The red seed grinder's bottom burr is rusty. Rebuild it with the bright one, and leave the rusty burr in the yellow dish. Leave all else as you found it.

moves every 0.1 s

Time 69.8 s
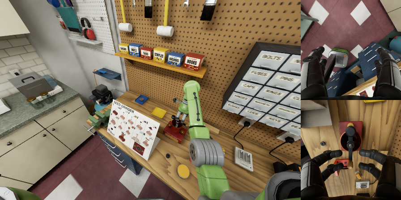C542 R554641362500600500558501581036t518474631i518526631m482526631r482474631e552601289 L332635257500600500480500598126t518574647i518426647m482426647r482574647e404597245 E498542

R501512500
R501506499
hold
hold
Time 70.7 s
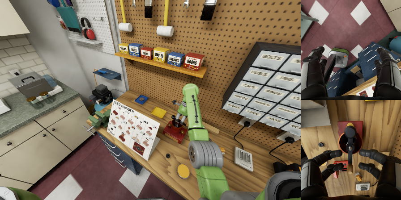C542 R554645363500600500558500581036t518474631i518526631m482526631r482474631e552603288 L332635257500600500480500598126t518574647i518426647m482426647r482574647e404597245 E498542

R499513498500504500500
R500515498
R501512498500502500500
R501511499
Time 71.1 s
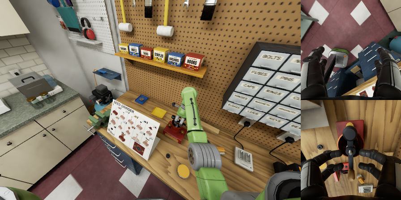C542 R554651362500600500562500579036t518474631i518526631m482526631r482474631e551606287 L332635257500600500480500598126t518574647i518426647m482426647r482574647e404597245 E498542

R501510499
R501506499
hold
hold
Rt500504500i500497500m500497500r500503500
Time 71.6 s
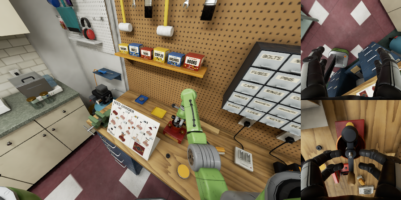C542 R554653362500600500562500579036t518474631i518526631m482526631r482474631e551607287 L332635257500600500480500598126t518574647i518426647m482426647r482574647e404597245 E498542

Rt500506500i500495500m500495500r500505500
Ri500495500m500495500r500505500
Ri500495500m500495500r500505500
Rt500501500i500495500m500495500r500505500
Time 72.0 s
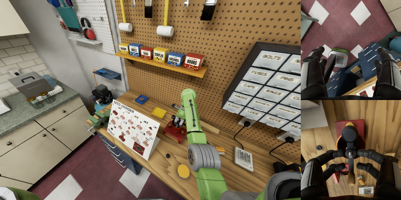C542 R554653362500600500562500579025t518480631i518521631m482521631r482479631e551607287 L332635257500600500480500598126t518574647i518426647m482426647r482574647e404597245 E498542

Rt500502500i500495500m500495500r500505500
Rt500502500i500495500m500495500r500505500
Rt500503500i500499500m500495500r500505500
Rt500498500m500495500r500505500
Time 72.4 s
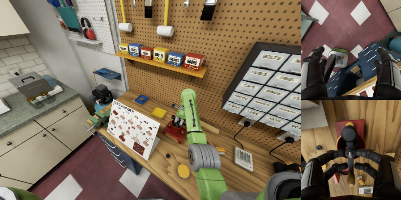C542 R554653362500600500562500579020t518481631i518517631m482515631r482485631e551607287 L332635257500600500480500598126t518574647i518426647m482426647r482574647e404597245 E498542

Rm500495500r500505500
Rm500498500r500501500
Rt500505498i500494497m500496497r500505497
Rt500509497i500490495m500491494r500509494
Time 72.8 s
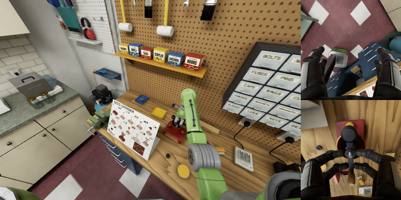C542 R554653362500600500562500579021t518480630i518517631m482513631r482487631e551607287 L332635257500600500480500598126t518574647i518426647m482426647r482574647e404597245 E498542

Rt500510496i500486493m500488492r500513492
Rm500488493
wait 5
R501499498
hold
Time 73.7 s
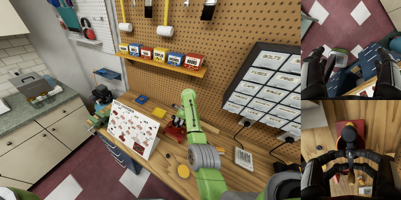C542 R554653362500600500562500579018t518483630i518516630m482512630r482488631e551607287 L332635257500600500480500598126t518574647i518426647m482426647r482574647e404597245 E498542

hold
R501490498
R501480498
R502472499500499500500
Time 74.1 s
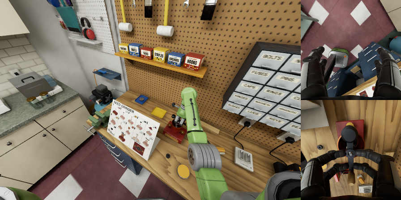C542 R554649362500600500562500579017t518483630i518516631m482512630r482488630e551605287 L332635257500600500480500598126t518574647i518426647m482426647r482574647e404597245 E498542

R503471498
R508474498500497500500
R516479497500495500500
R529488496500492500500
